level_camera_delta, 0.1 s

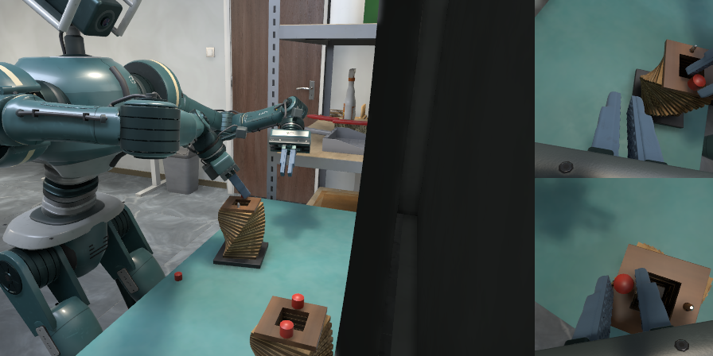R -59 331 905, 53 83 19, 34 -1 -94, 23. L 54 294 960, -13 68 -72, -98 0 18, 9. Base. Camera 1281, 0 31 95, 100 -1 0

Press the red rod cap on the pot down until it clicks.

R502487500497500509500 L500500500500500500501 B500500500
